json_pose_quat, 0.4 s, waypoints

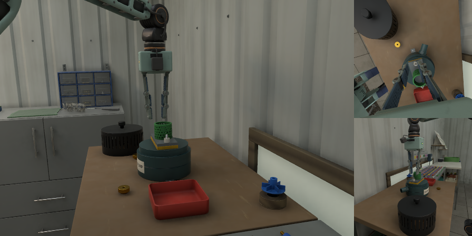R 551 247 174, 0 1 -100, 100 -1 0, 30. Camera 409 -653 326, 22 96 -19, 97 -23 -2
{"arm": {"position": [0.551, 0.247, 0.174], "rotation": [0.003, -0.712, -0.702, -0.002], "gripper": 0.030}}

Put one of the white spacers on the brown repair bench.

{"arm": {"position": [0.559, 0.236, 0.149], "rotation": [0.001, -0.712, -0.703, 0.000]}}
